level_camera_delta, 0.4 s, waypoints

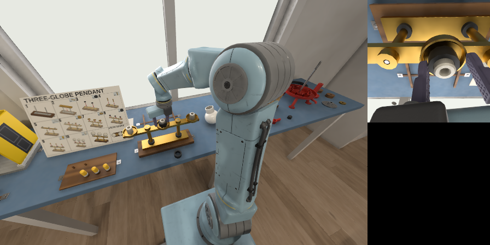R -83 397 436, 0 100 0, -86 0 -51, 48. Base. Camera 1429, 0 69 72, 100 0 0

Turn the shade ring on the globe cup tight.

R500500503500488500499 B500500500
